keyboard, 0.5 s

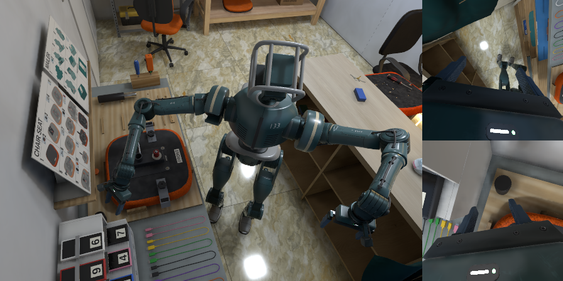R -355 1153 518, -34 87 -36, -72 0 69, 68. L 510 891 339, 0 100 0, -95 0 31, 110. Base. Camera 1277, 6 78 62, 100 -7 0

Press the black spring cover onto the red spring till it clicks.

R> a46 f27 s2
